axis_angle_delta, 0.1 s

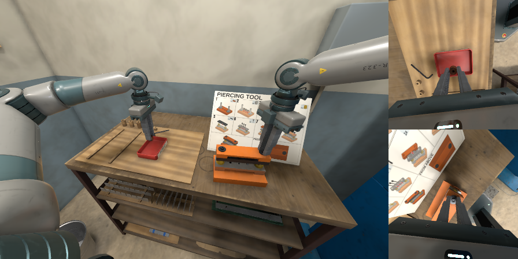R 563 -73 138, 0 0 -100, -81 -59 1, 18. L 525 416 95, 1 0 -100, -98 -19 -1, 23. Base. Head 22 33. Camera 137 37 463, 77 30 -55, 37 -93 0

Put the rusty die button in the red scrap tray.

right position: 0.0 -0.1 -0.3; gripper: 0.0
left position: 0.0 0.0 0.0; gripper: 0.0
base: 0.0 0.0 0.0
head: -0.2 0.1
